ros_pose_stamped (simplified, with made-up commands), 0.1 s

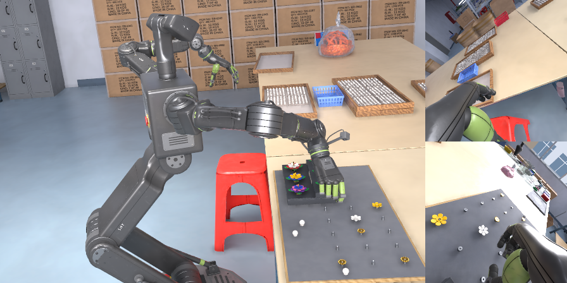R 442 -413 60, 0 0 -100, 5 -100 0, 19, tips 16 23 106, 17 71 108, 6 43 74, -10 40 66, -21 39 60. L 314 456 254, 0 0 -100, -100 0 0, 96, tips 15 12 123, 21 -106 124, 4 -106 125, -13 -107 122, -28 -104 102. Base. Camera -154 -1725 815, 17 92 -35, 97 -21 -9
right_pose: {position: {x: 0.4420, y: -0.4132, z: 0.0599}, orientation: {x: -1.000, y: -0.025, z: 0.002, w: 0.000}}
right_gripper: {position: 0.0193}
right_thumb: {thumb_x: 0.0163, thumb_y: 0.0229, thumb_z: 0.1064}
right_index: {index_x: 0.0168, index_y: 0.0711, index_z: 0.1076}
right_middle: {middle_x: 0.0064, middle_y: 0.0432, middle_z: 0.0738}
right_ring: {ring_x: -0.0096, ring_y: 0.0400, ring_z: 0.0658}
right_little: {little_x: -0.0210, little_y: 0.0390, little_z: 0.0595}
left_pose: {position: {x: 0.3141, y: 0.4561, z: 0.2535}, orientation: {x: 0.707, y: -0.707, z: 0.001, w: 0.001}}
left_gripper: {position: 0.0960}
left_thumb: {thumb_x: 0.0150, thumb_y: 0.0120, thumb_z: 0.1231}
left_index: {index_x: 0.0211, index_y: -0.1056, index_z: 0.1242}
left_middle: {middle_x: 0.0040, middle_y: -0.1062, middle_z: 0.1253}
left_ring: {ring_x: -0.0126, ring_y: -0.1069, ring_z: 0.1215}
left_little: {little_x: -0.0282, little_y: -0.1044, little_z: 0.1022}
base: {forward: 0.0000, left: 0.0000, turn_left: 0.000}

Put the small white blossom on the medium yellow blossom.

right_pose: {position: {x: 0.4608, y: -0.4540, z: 0.0445}, orientation: {x: -0.999, y: -0.038, z: 0.002, w: 0.000}}
right_gripper: {position: 0.0189}
right_thumb: {thumb_x: 0.0163, thumb_y: 0.0230, thumb_z: 0.1064}
right_index: {index_x: 0.0165, index_y: 0.0705, index_z: 0.1077}
right_middle: {middle_x: 0.0064, middle_y: 0.0432, middle_z: 0.0739}
right_ring: {ring_x: -0.0096, ring_y: 0.0399, ring_z: 0.0657}
right_little: {little_x: -0.0208, little_y: 0.0390, little_z: 0.0596}
left_pose: {position: {x: 0.3139, y: 0.4559, z: 0.2537}, orientation: {x: 0.707, y: -0.707, z: 0.000, w: 0.000}}
base: {forward: -0.0001, left: -0.0001, turn_left: 0.000}
